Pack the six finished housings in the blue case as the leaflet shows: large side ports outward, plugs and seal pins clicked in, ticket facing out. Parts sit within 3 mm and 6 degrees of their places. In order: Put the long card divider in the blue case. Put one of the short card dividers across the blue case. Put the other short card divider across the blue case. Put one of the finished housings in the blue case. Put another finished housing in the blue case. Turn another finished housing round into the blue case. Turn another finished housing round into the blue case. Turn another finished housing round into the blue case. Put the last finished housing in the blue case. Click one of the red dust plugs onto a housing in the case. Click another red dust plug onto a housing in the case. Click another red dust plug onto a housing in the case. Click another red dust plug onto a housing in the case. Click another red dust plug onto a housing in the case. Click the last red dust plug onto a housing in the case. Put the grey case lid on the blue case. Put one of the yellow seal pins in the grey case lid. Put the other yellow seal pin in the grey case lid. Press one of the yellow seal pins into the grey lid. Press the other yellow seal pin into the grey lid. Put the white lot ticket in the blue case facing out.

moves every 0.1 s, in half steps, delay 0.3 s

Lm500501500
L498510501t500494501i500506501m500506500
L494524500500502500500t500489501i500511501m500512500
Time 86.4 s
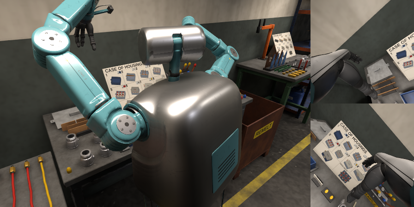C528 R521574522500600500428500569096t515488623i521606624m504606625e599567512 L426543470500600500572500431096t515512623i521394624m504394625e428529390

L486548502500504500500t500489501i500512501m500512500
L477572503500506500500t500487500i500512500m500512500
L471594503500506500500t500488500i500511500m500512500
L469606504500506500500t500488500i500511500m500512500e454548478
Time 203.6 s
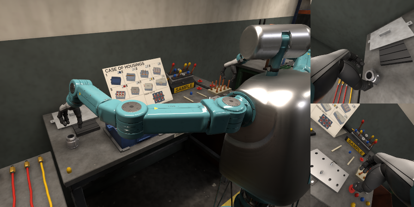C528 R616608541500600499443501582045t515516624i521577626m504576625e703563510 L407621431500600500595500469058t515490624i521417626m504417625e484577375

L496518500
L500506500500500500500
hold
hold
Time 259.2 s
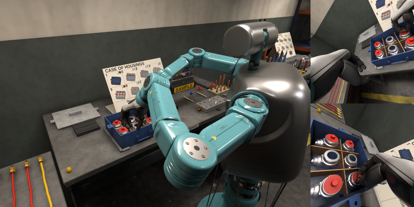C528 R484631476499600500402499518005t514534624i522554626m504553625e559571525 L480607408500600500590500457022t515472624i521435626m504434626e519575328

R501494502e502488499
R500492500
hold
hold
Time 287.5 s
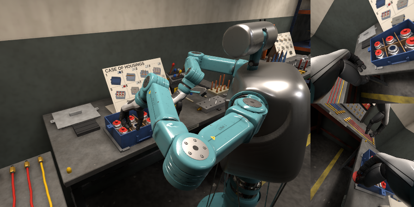C528 R521621443500600500406500467005t515535624i522556626m505554626e559574523 L480608409500600500590500456022t515472624i521435626m504434626e517575328

B508544453
B510551445
B511557439
B512561434
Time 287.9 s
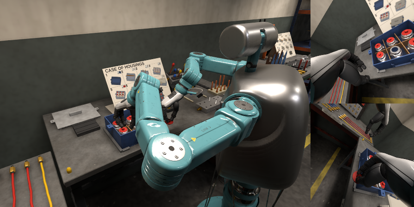C528 R516621442500600500403500477005t515535624i522556626m505554626e561574517 L471608412500600500585500447022t515472624i521435626m504434626e498575327

R499500498502500499500 B513564430
B514566428
B514567428
B513566429
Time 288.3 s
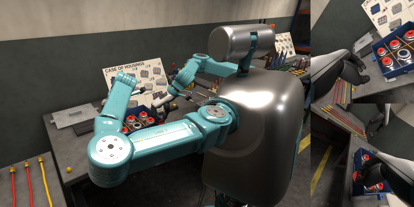C528 R504621440500600500400500495005t515535624i522556626m505554626e563574506 L454608420500600500574500432022t515472624i521435626m504434626e464575332

Rt503515495i498488495 B513563431
B512560434
B511556440
B510550446
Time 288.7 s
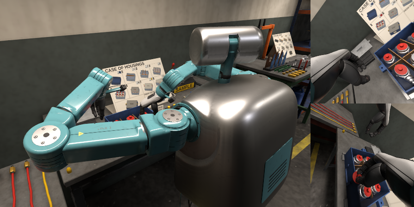C528 R491621442500600500402500517005t515535624i522556626m505554626e563574493 L438608433500600500557500418022t515472624i521435626m504434626e428575345

B508542454
B506534462
B504526472
B502517482
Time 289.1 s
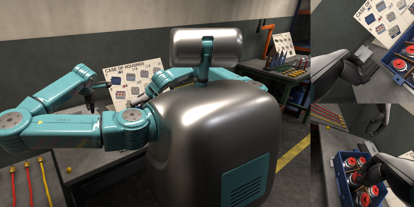C528 R481621446501600500406500535005t516535624i521557626m505553625e560574484 L426608446500600500541500409022t515472624i521435626m504434626e403575361

B501508492
hold
R503500501
hold
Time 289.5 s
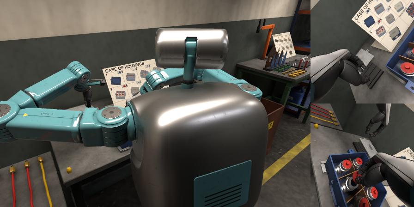C528 R476621448501600500409500542005t516535624i521557626m505553625e559574480 L423608452500600500534500406022t515472624i521435626m504434626e395575367

hold
hold
hold
R505502507
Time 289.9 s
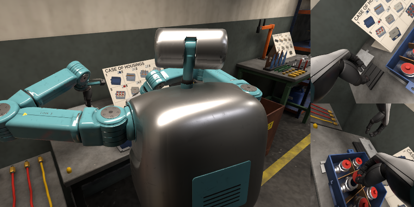C528 R477621448500600500409500542005t516535624i521557626m505553625e559574480 L423608452500600500534500406022t515472624i521435626m504434626e395575367

R509504511501502502500
R510506513
R507508512t501515495m500498499
hold
R501504502
